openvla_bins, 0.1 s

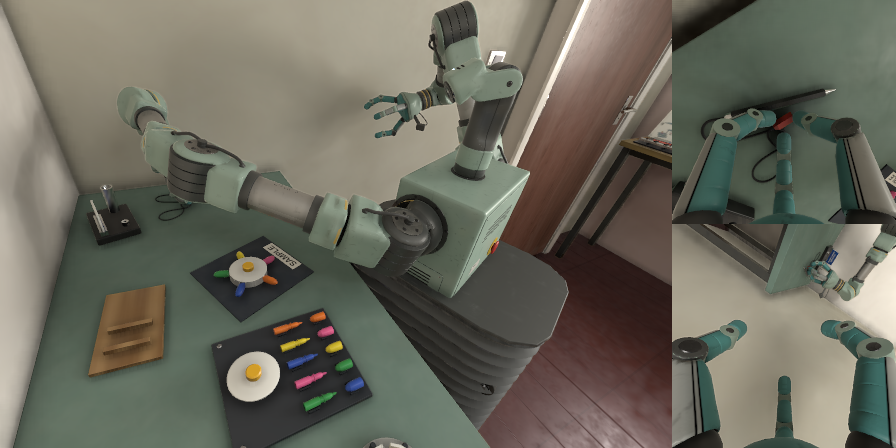R 125 -334 1018, -93 37 0, -29 -72 -63, 93, tips 0 -55 147, 47 27 147, -47 28 147. L -390 -78 850, 13 74 66, 87 -40 28, 24, tips 0 20 146, 17 -10 146, -17 -10 146. Base. Camera 1324, 10 -82 -57

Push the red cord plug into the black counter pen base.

128 128 128 128 128 128 168 128 128 128 128 128 128 128 128 128 130 128 129 128 128 128 42 128 128 128 128 128 128 128 128 128 128 128 128
